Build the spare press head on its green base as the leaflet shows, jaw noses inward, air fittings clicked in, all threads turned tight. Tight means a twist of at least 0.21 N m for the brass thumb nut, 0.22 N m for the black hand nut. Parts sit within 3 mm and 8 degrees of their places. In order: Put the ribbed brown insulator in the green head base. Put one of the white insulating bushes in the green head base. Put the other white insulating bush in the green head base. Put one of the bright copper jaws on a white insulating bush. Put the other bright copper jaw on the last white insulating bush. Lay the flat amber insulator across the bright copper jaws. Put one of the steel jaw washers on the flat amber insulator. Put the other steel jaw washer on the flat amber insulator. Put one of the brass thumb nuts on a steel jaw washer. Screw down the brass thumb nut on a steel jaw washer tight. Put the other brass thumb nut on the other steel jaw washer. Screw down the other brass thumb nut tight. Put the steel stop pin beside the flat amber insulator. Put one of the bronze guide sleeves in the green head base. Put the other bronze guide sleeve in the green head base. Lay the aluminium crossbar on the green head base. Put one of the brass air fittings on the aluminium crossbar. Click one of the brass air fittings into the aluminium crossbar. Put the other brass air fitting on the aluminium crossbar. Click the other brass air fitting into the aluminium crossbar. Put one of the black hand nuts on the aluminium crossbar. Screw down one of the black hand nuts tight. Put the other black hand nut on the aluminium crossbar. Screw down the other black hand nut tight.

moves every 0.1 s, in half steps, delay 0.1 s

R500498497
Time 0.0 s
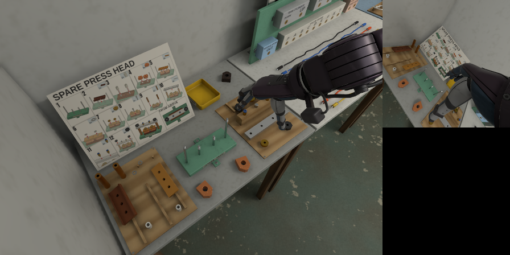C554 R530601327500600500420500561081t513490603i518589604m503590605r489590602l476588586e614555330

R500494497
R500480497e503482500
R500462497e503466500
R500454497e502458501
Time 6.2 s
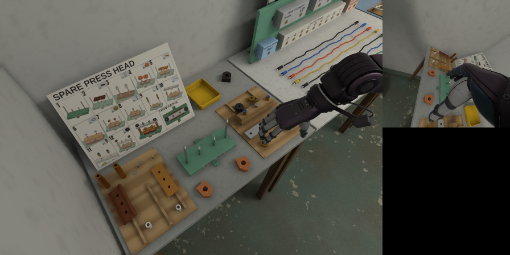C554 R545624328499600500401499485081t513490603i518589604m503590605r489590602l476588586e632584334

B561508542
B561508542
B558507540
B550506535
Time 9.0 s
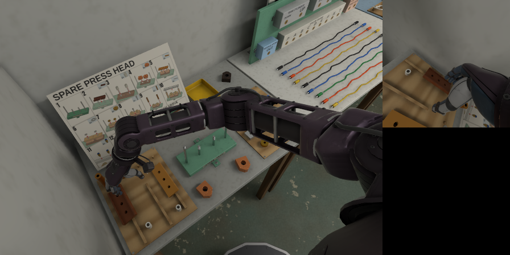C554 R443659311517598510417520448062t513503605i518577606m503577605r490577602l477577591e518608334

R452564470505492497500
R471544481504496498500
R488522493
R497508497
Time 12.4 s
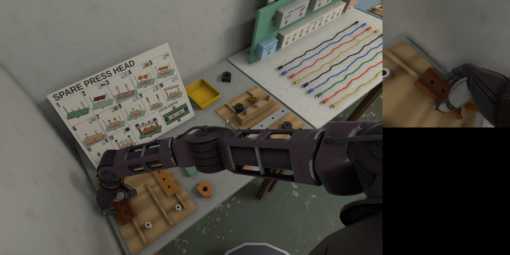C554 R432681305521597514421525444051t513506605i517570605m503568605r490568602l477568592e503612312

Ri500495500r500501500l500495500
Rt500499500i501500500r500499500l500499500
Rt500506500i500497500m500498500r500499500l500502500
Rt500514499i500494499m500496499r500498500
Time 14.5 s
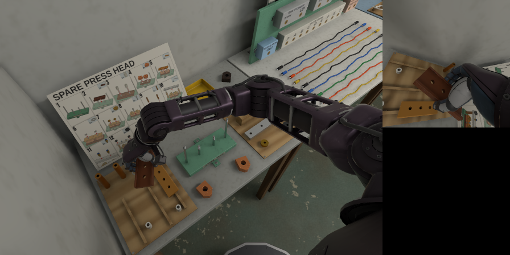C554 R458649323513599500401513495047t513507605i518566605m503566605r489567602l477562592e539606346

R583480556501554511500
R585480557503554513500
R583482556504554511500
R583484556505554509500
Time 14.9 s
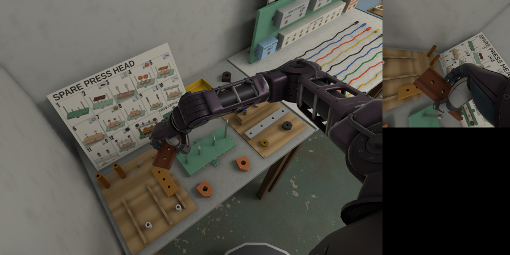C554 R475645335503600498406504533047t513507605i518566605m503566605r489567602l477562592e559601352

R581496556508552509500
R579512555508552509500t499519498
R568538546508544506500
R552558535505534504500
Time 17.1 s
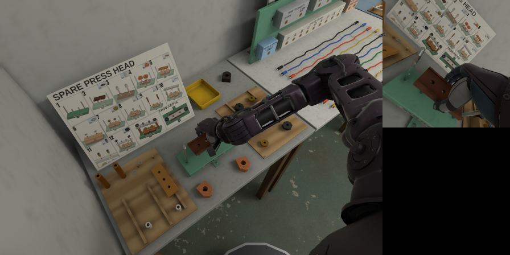C554 R501667353493600506440491580047t512507605i518566605m503566605r489567602l477562592e578598350

hold
hold
hold
R500516497t501519498i499489499r500498500
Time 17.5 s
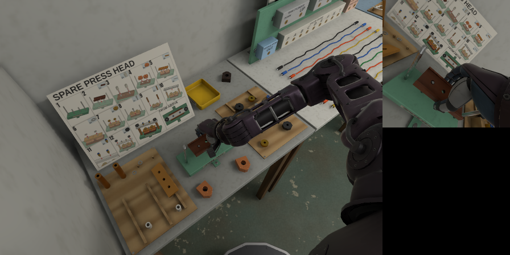C554 R500667353493600506440491580047t512507605i518566605m503566605r489567602l477562592e578599350

R500536497
R500548497
R500550497
R500542497
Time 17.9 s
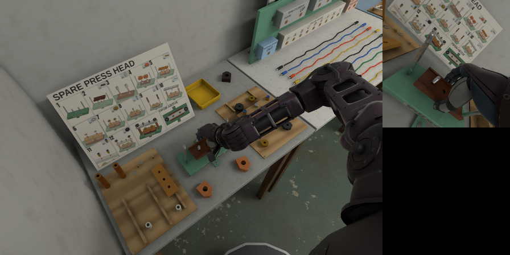C554 R501675353493600506440491580047t512507605i517566605m503567605r489567602l477562592e577603349

R498528499
hold
R500508497
hold
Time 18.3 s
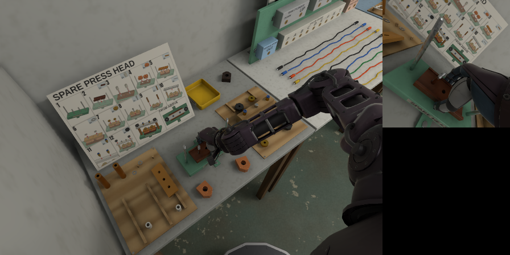C554 R500679353493600505440491580047t512506605i517566605m503566605r489567602l477562592e576606347

R500508497500500500500
hold
R498500499
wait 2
R498500499
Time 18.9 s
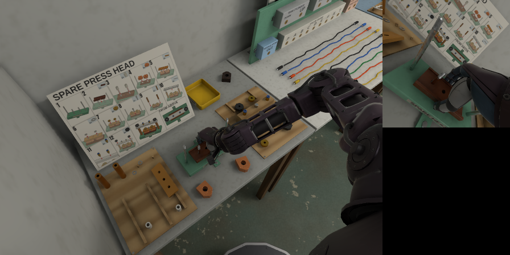C554 R500679353493600505440492580047t512506605i517566605m503566605r489567602l477562592e576606347

R498498499500500500500
hold
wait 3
R500500497t501510500i500494500m500498500r500499500
Rt501500500i500499500m500499500r500499500
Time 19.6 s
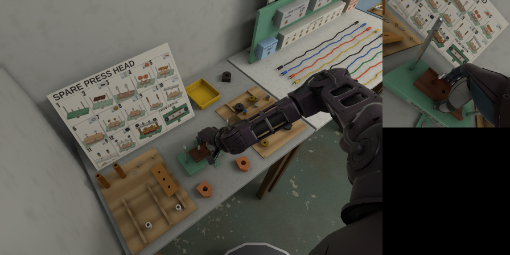C554 R500679353493600505440492580047t512506605i517566605m503566605r489567602l477562592e576606347

Rt500498500i500502500m500502500r500502500l500502500
Rt500496500i500504500m500504500r500505500l500505500
Rt500496500i500505500m500505500r500506500l500506500
Rr500504500l500504500
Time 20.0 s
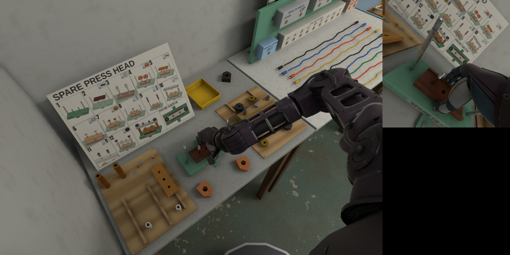C554 R500679353493600505440492580052t512504605i517569606m503569605r489569602l477564592e576606347

hold
Rt500498500
hold
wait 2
R500482497
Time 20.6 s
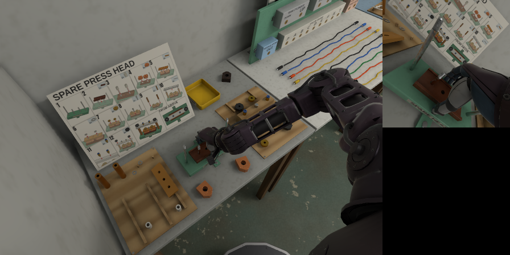C554 R500679353493600505440492580060t512500605i517572606m503572605r489573602l477568592e576606347

R500466497
R500456500t500503500i500503500m500502500r500502500l500508499
R500458500t500504500
R498472499m500502500r500502500
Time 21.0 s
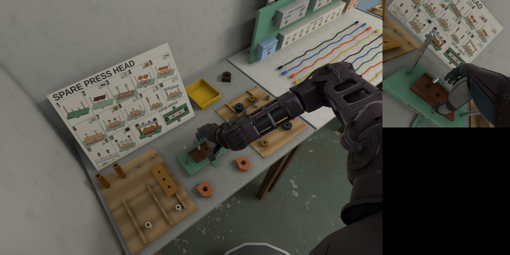C554 R501672353493600505440492580060t512501605i517574606m503573605r489574602l476573592e577603349

Rt500502500
R500498497
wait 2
Rl500501500
Rt500497500i501504500m501503500r500494499l500500501
Rt500492500i502509500m501508501r500480493l502488502
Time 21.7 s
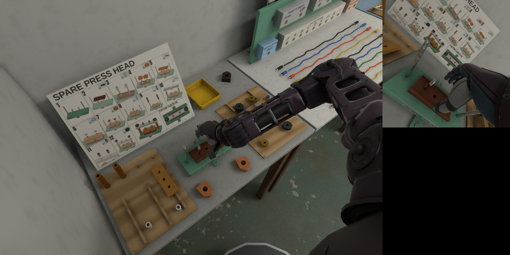C554 R501670353493600505440492580058t513503605i517575606m503574605r489575602l476576591e578600350

Rt500488499i502512499m502512500r502464475l506462493
Rt500489499m502512500r502468461l506456471
Ri501505499r503482464l502474458
Rr501495479l500493466
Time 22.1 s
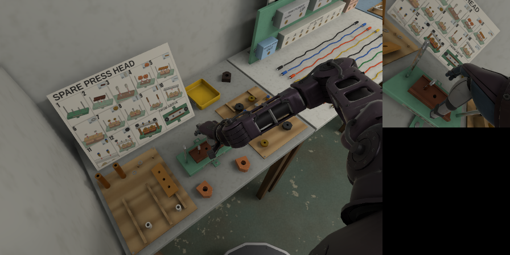C554 R500670353493600505440492580081t512492604i519587605m505586606r491539577l482540585e578600350

Rl499503487
Rr500500497l501500496
Rl501500498
hold
Rl500500499
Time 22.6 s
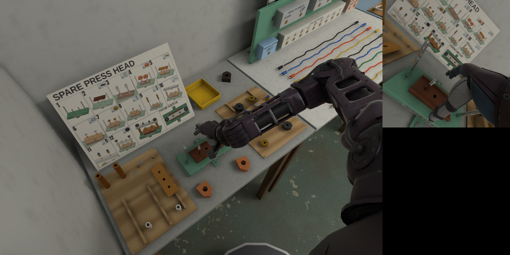C554 R501670353493600505440492580081t512490603i520589605m506589606r492534555l482533550e578600350

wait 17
R498476499t500509502i500495501m500494500
R498448496t500517502i500488501m500488500
R493414489500494500500t500516501i500489500
R489392478500486500500t500511500i500493499m500489500
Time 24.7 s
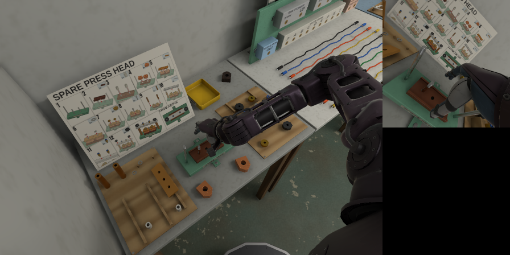C554 R501665353493600505440492580073t513497605i520582606m506583606r492534555l482533550e578598351

R482398456500470497500t500510500i500492499m500489500
R474424437500456497500t500509500i500489500m500488500
R467466424498446496500i500489500m500488500
R464506418498442496500t500504500i500490500m500494500
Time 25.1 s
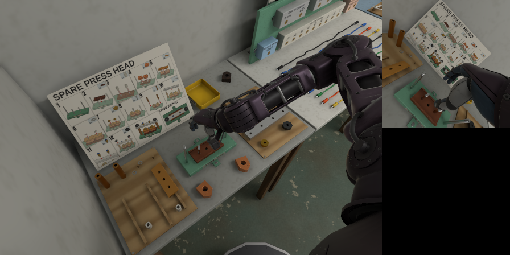C554 R497646345493600504426492567044t513512605i520569605m506569606r492534555l482533550e579588353

R464532415498440496500t500503500i500495500m500494500
R462542417500442497500t500503500i500496500
R462548417500442497500t500503499m500497499
R464548415500442497500t501512498i500493499m500494498r500500498l500500499
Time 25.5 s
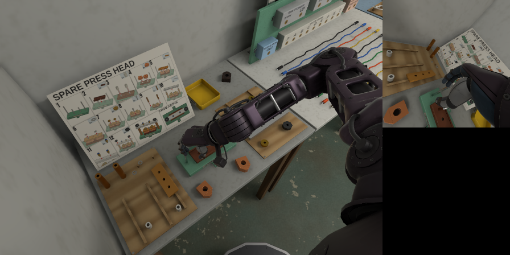C554 R490650329495600501405495532031t513517605i520560605m506560606r492534555l482533550e574597352

R465548417501442496500t500501500i501500500m500500499r500499500l501500500e451542488
R465552417501442496500i500501500m500501500r500500501l501500500
R467560424501446496500i500503500m500503501r500500501l500500501
R471564432500452497500t500498500
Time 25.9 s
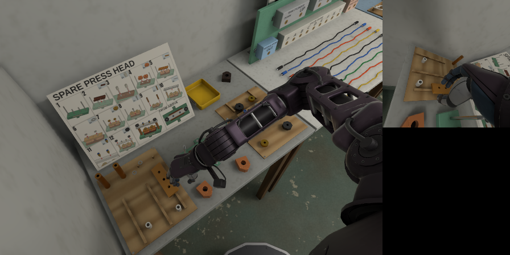C554 R483661312498600500400498491025t513521604i520558605m506558604r492533555l483533550e563607349

R480556452501466498500
R489544473500482500500
R497526487500492500500
R500510497
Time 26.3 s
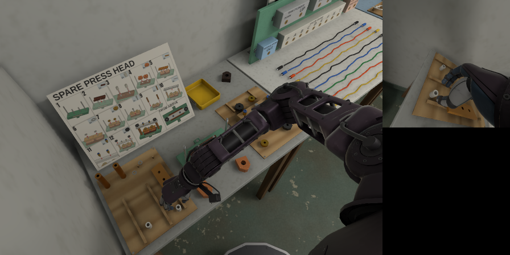C554 R478672302500600500406500466028t513519604i520559605m506560605r492534556l482533550e555614345

hold
hold
hold
R500514497
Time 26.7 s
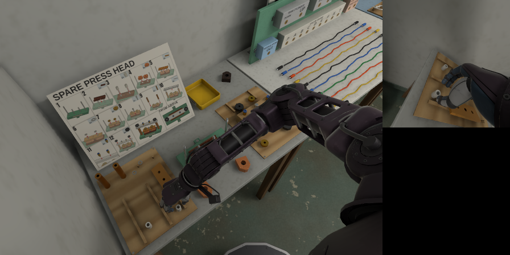C554 R478674302500600500406500465028t513519604i520559605m506560605r492534556l482533550e555614344

R500528497
R501532498
R501526498
R501516498
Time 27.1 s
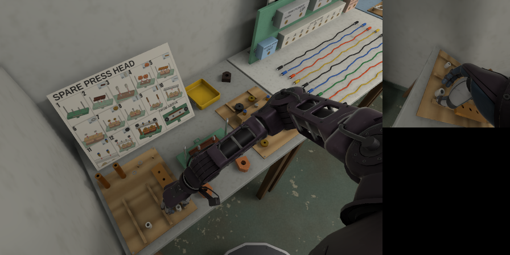C554 R478679302500600500406500465028t513519604i520559605m506560605r492534556l482533550e555616343

R500506497
hold
Rt500505500i500496500m500495500
hold
Ri500496500m500495500
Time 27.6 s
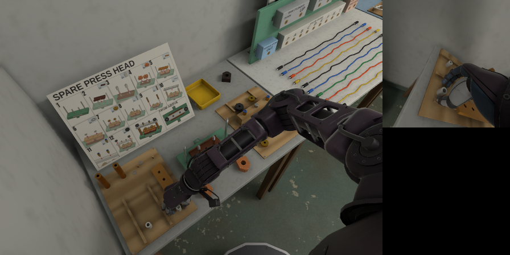C554 R478680301500600500406500465026t513520604i520558605m506559605r492534556l482533550e555617342

Rt500504500i500496500m500495500
Ri500496500m500495500
Rt500503500i500496500m500495500
Rt500504500i500496500m500495500
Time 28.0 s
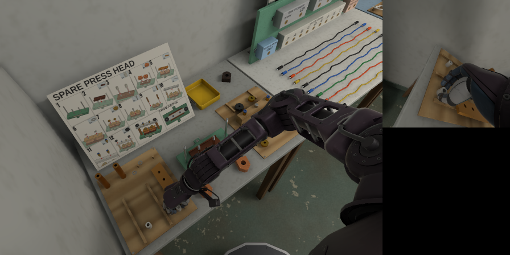C554 R478680301500600500406500465014t513525604i520553605m506552605r492534556l482533550e555617342

Rt500499500i500496500m500499500
Ri500495500m500500499
Ri500495500
Ri500495500
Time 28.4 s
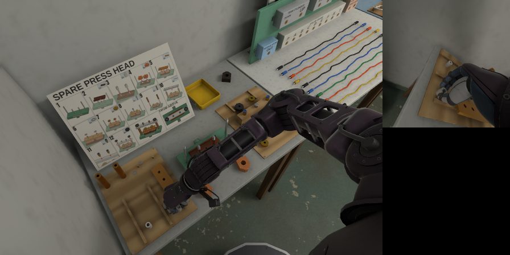C554 R478680301500600500406500465012t513525605i520548605m506550606r492534556l482533550e555617342

Rt500502500
Rt500507498i499499499m500498499r500500499l500500499
Rr500500498l500500498
Rt501507499i499499499m500497500r500500497
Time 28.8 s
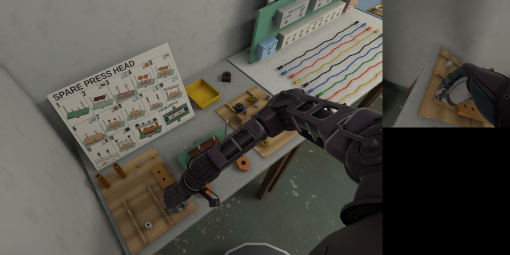C554 R478680301500600500406500465010t512525605i520545606m506550605r492534555l482533550e555617342

Rt501505499i499497499l501500498
Rm499497499r500500498l501500498
Rr500501498
hold
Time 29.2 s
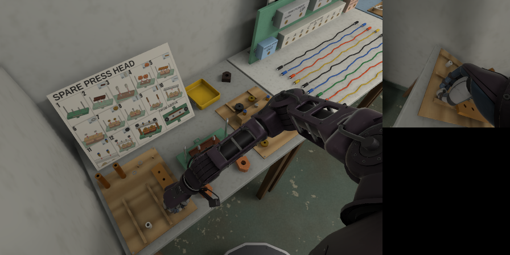C554 R478680301500600500406500465009t513526604i520546605m506549605r492534552l482533548e555617342

hold
R500480500
R502454501
R504424511
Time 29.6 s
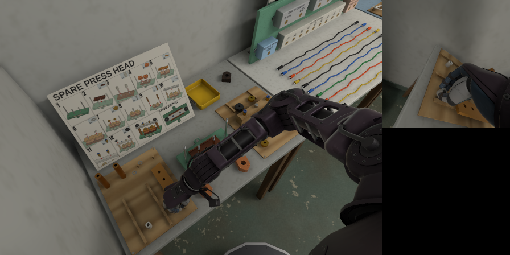C554 R478679301500600500406500465009t513526604i520546605m505549605r492535551l483533547e555616343

R508404528
R519400552
R528410573
R533428589t500505499l500501499
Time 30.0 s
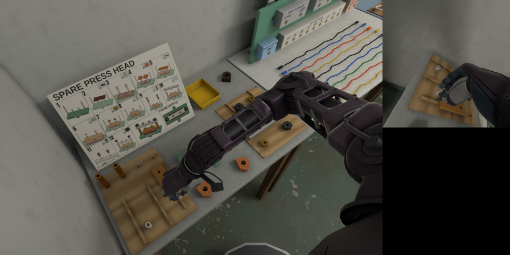C554 R480662307500600500406500465009t513526604i520546605m505549605r492535551l483533547e558606349

R535444599m500497499
R537460603r500500499
R535474602
R534494593
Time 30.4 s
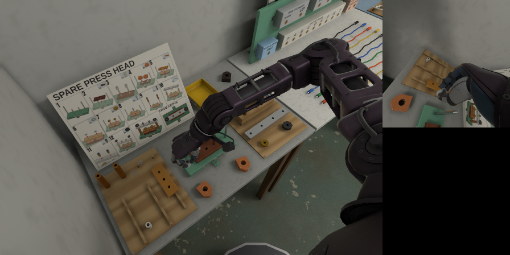C554 R487649327500600500406500465009t513526605i520546605m505549605r492535551l482534546e570589355

R529516584
R521540562
R515554541503500500500
R507554519
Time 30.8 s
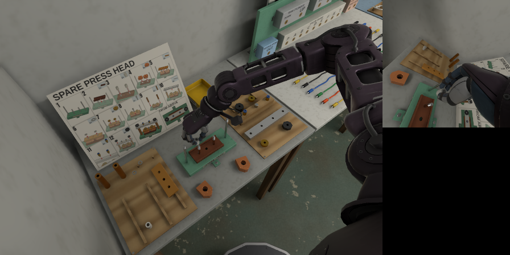C554 R494652345500600500406500465009t513526605i520546605m505549605r492535550l482534546e576583355

R504544508
R500526500
Rt499505499i500498499m500498499
hold
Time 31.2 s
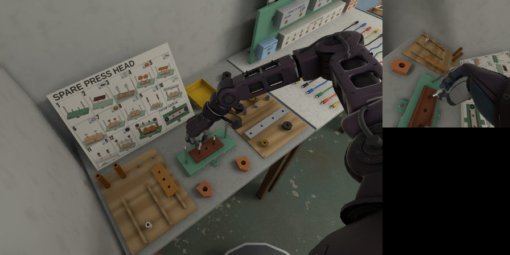C554 R495661348500600501406500465009t513526605i520546605m505549605r492535550l482534546e575587355

hold
hold
R500500497502500501500
R500502497
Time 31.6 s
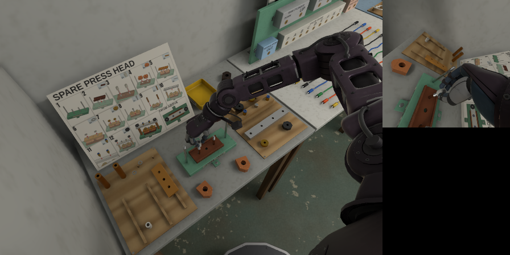C554 R495661348500600501406500465009t512526605i520545605m505549605r492535550l482534546e575587355

R501506496
R500508497
R500508497
R500508497
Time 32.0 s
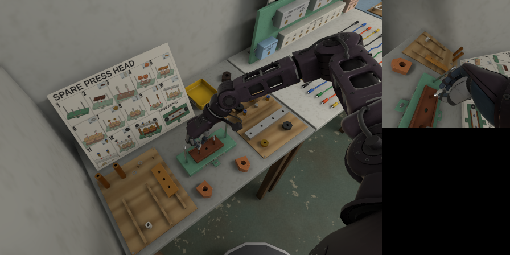C554 R495662347499600502406500465009t512526605i520545605m505549605r492535550l482534546e575588354

R500508497
R500506497
hold
hold
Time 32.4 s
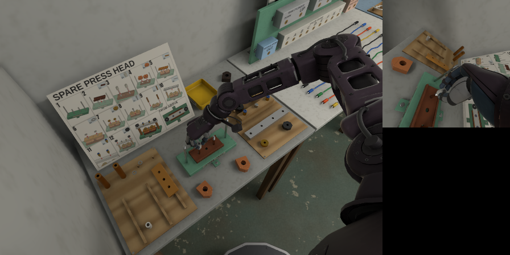C554 R495664347499600501406500465009t512526605i520545605m505549605r492535550l482534546e574588354

R498500499
hold
hold
R500514497
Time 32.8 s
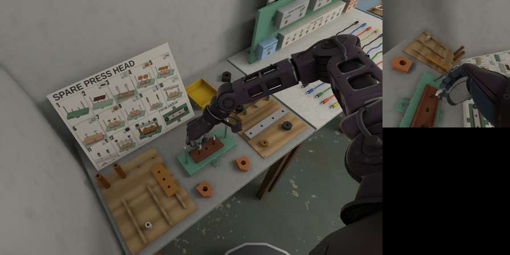C554 R495664348499600501406500465009t512526605i520545605m505549605r492535550l482534546e574589354

R500530497
R500542497
R500542497
R500534497
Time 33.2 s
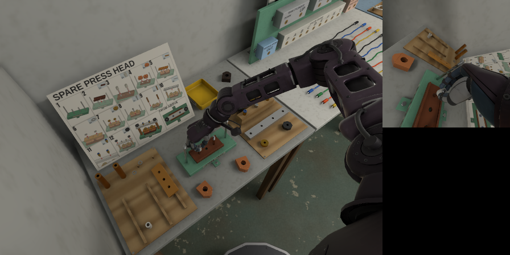C554 R495669347499600501406500465009t512526605i520545605m505549605r492535550l482534546e573592354

R500522497
R500510497
R500504497
Re496494502
